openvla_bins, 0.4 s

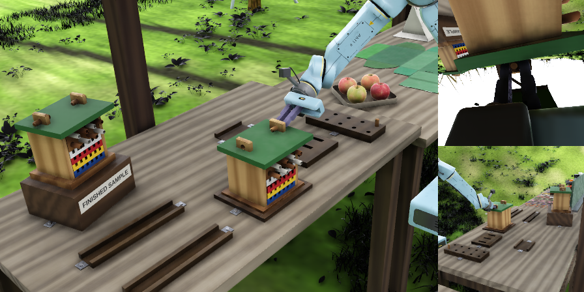R 163 -67 1352, -61 71 -36, 71 28 -64, 11. Base. Camera 771, -8 -88 -47

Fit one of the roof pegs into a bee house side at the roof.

128 128 128 128 128 128 92 128 128 128
